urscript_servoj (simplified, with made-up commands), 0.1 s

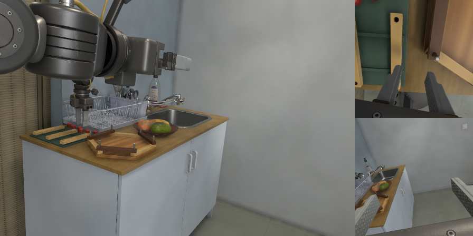R joints 98 70 -107 111 5 18 -92, 588 -252 1288, 52 85 -8, 85 -52 0, 110. L joints 81 83 -106 122 -69 -14 -8, 311 497 952, 0 0 -100, 71 -70 0, 36. Torso joints 857. Base. Camera 568 -764 1311, 13 96 -24, 99 -11 9
right: servoj([1.7094, 1.2171, -1.8745, 1.9357, 0.0848, 0.3079, -1.6119])
right: rq_move(0)
left: servoj([1.4202, 1.4552, -1.8497, 2.1328, -1.2081, -0.2383, -0.1391])
left: rq_move(172)
set_torso([0.857])
set_base([0.000, 0.000, 0.0000])

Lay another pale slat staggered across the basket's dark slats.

right: servoj([1.7083, 1.2149, -1.8748, 1.9314, 0.0853, 0.3093, -1.6113])
left: servoj([1.3518, 1.5157, -1.8821, 2.0960, -1.1083, -0.2652, -0.1252])
set_base([0.000, 0.000, 0.0003])
